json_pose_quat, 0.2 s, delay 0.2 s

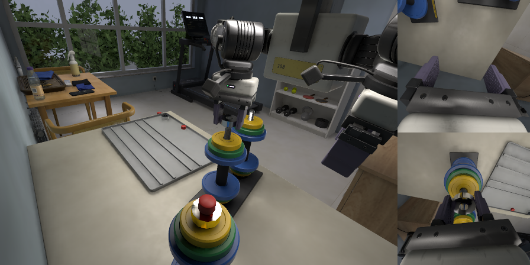R 629 117 279, 3 1 -100, 42 -91 0, 43. L 606 348 308, 2 -17 -99, -99 -14 0, 94. Base. Camera 977 397 479, -59 -65 -48, -76 65 6
{"right": {"position": [0.629, 0.117, 0.279], "rotation": [0.003, -0.976, -0.215, -0.018], "gripper": 0.043}, "left": {"position": [0.606, 0.348, 0.308], "rotation": [0.058, 0.753, -0.652, 0.064], "gripper": 0.094}, "base": [0.000, 0.000, 0.000]}

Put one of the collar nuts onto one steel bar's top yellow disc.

{"right": {"position": [0.627, 0.118, 0.276], "rotation": [0.007, -0.975, -0.218, -0.032], "gripper": 0.033}}
